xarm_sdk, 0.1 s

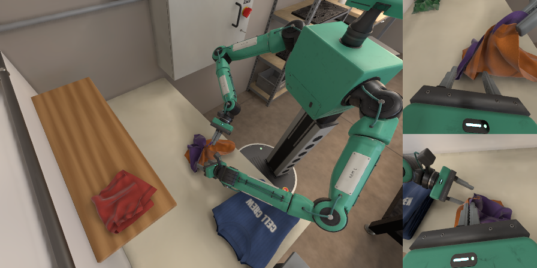R 546 -10 943, 64 51 -57, 62 -79 -1, 3. L 613 56 862, 30 -73 -61, -95 -19 -25, 62. Base. Camera 818 473 1776, -22 -54 -81, -95 31 5
right.set_servo_cartesian([546.2, -10.5, 943.4, -179.2, -54.9, 37.5])
right.set_gripper_position(20)
left.set_servo_cartesian([613.1, 56.5, 862.4, -158.0, -48.8, -95.8])
left.set_gripper_position(476)
base.move(0.0, 0.0, 0.0)

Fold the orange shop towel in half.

right.set_servo_cartesian([546.3, -10.6, 943.3, -179.2, -55.0, 37.6])
right.set_gripper_position(4)
left.set_servo_cartesian([619.1, 46.7, 855.3, -158.4, -49.0, -95.9])
base.move(-0.2, 0.0, 0.0)
